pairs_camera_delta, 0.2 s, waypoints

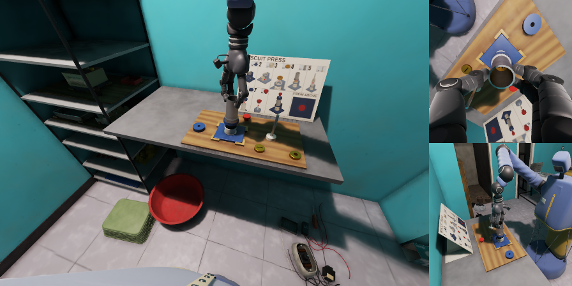R 74 -172 605, 0 74 68, -41 -62 67, 42, tips 0 -32 176, 15 31 178, -15 32 178. Base. Camera 471, 0 -74 -68

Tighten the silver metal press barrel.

position x=+1 y=+0 z=+0 rotation rx=+0.0 ry=+0.5 rz=+0.4 grip=-16 thumb thumb_x=+0 thumb_y=+17 thumb_z=-5 index index_x=+0 index_y=-13 index_z=-4 middle middle_x=+0 middle_y=-13 middle_z=-3 | base forward=+0 left=+0 turn_left=+0.0
